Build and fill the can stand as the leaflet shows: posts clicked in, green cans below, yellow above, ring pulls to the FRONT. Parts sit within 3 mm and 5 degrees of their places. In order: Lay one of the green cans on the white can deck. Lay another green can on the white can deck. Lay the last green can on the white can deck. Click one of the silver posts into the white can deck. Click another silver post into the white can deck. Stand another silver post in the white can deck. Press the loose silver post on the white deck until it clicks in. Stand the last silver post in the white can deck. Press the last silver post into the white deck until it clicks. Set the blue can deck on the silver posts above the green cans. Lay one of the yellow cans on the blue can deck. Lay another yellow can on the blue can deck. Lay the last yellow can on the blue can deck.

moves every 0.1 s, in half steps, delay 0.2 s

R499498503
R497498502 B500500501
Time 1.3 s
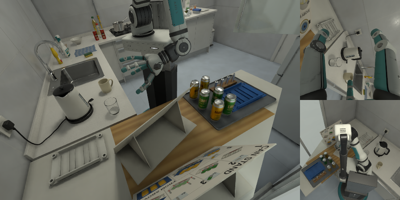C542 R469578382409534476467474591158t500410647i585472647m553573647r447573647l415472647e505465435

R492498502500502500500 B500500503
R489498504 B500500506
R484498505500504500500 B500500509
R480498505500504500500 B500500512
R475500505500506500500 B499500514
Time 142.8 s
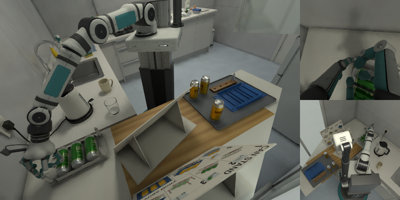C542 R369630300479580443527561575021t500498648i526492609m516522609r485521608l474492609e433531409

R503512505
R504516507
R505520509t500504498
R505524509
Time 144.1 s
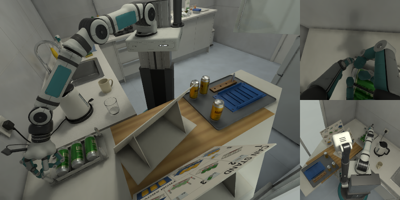C542 R369630300478579442527562574020t500499647i526492609m516522609r485521608l474492609e433532409

R503494505
R502484503
R502474503
R501462502t500499501
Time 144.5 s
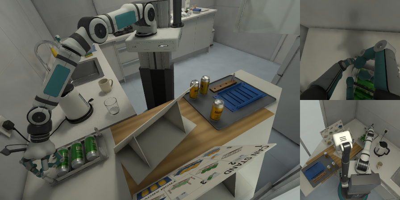C542 R369629300479580444528560575021t500502645i526492609m516522609r485521608l474492609e433530409

R501456502t500497502
R502462503t500496502
R501468502
R501482502
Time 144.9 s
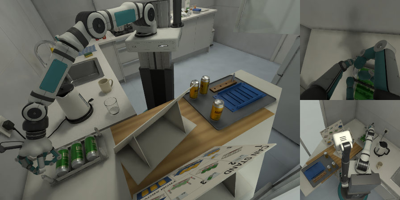C542 R369622300479580444528560575021t500502645i526492609m516522609r485521608l474492609e434523410

hold
hold
hold
hold
Rt500496503i501500504m500501504r499501504l498499504
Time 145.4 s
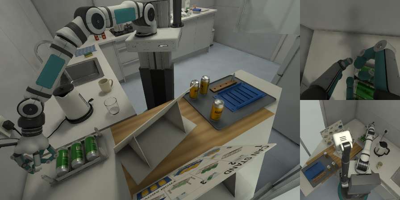C542 R369619300479580444528560575020t500500646i526492609m516522609r485521608l474492609e434522410

Rt500474509i516495524m505508521r494508521l484495524
Rt500442509i549484535m519527537r480527537l453484536
Rt500428501i572476523m529540533r470541534l423475520
Rt500440493i567478502m531542517r469543517
Rt500461490i541487489r480528503l460487489
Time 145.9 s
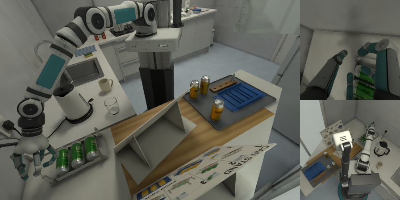C542 R369619300479580444528560575091t500449657i567478645m532544644r468544644l433478645e434522410

Ri517495490m510514498r490514498l484495490
Rt500492497i510497492m504505499l490497492
hold
hold
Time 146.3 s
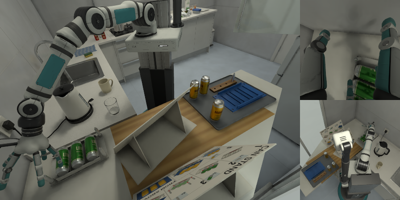C542 R369619300479580444528560575158t500410647i608465633m552572647r447572647l391465633e434522410

R519478512500498500500t500507500m497496500r502497500l498499498
R539460523500494500500t500511500m495493500r504494500
R561448536499482498500t500512500m494491500r506492500
R576454546499472498500t500509500m494492500r506491500
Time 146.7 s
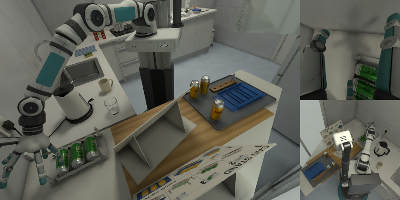C542 R373615302480580443526560576154t500416647i613464629m550569647r449570647l388463629e435514411

R583458551499464498500t500506500m494492500r506491500
R589462552499460498500t500505500m494491500r507491500
R592464553499460498500t500505500m493491500r507491500
R593466554499460498500t500505500m493491500r507491500
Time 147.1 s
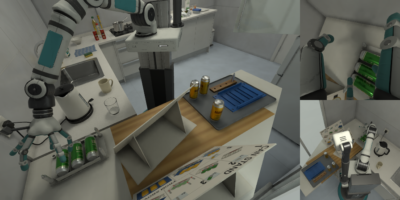C542 R393605313497579439505561579127t500427647i613464629m542557647r458558647l387463629e440495417

R594468553501460497500t500506500m493491500r507491500
R594468553501462497500t500507500m493491500r507490500
R594470553499464498500t500508500m493491500r507490500
R594472553499464498500t500508500m493490500r507490500
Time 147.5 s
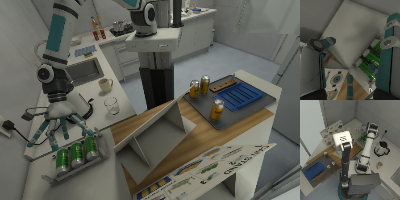C542 R410600323512579440486561578107t500433647i613463629m535548647r465548647l387463629e445482423

R594474553501464497500t500508500m493490500r507491500
R594474553501464497500t500508500m493490500r507491500
R594474553501464497500t500509500m493490500r507490500
R594476553501466497500t500510500m493490500r507490500
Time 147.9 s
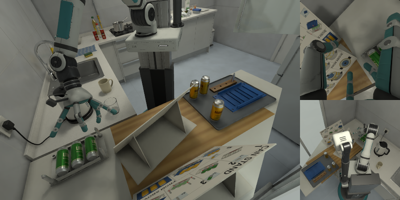C542 R430594334527579445467561572083t500443647i613463629m527537647r473537647l387463629e451472430

R596478552501468497500t500510500m497495500r503495500
R596478552499468498500t500511500m497496500r503496500
R594478553499468498500t500511500
R594478553501470497500t500503499
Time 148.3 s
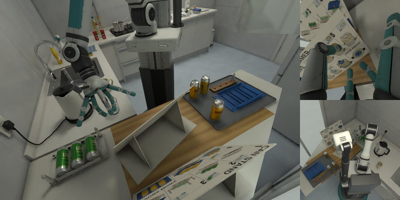C542 R451589345540579452452562562061t500455647i613463629m521529647r479529647l387463629e459465435

R594480553501472497500t500504498i499500501m497496498r503496498l502501502
R594480553501472497500t500502500i500500499m500500499r500500499l499500500
R595482555499474498500t500504500
R595482555499474498500t500503501m501502501r499502501
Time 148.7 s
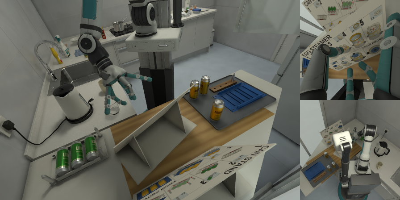C542 R472585357549578462441562551052t500462646i613463629m519526646r481526646l388464630e467459442

R594484553501476497500t500501499i502499498m499499500r501499500l501500501
R594484553501476497500t500504498i501500499m497496499r503496499l502501502
R594486553499478498500t500501500i503499497m501500500r500500501l500500499
R594486553499478498500t500502500m500499500r500499500l499500499
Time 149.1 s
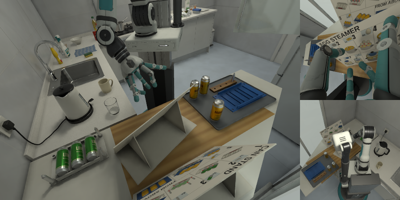C542 R492582368556578471433563539050t500465646i610464632m519526646r481526646l388464630e475454448

R594488553501480497500t500500501m502502501r498502501
R595488555501480497500
R595488555499482498500
R594490553499482498500
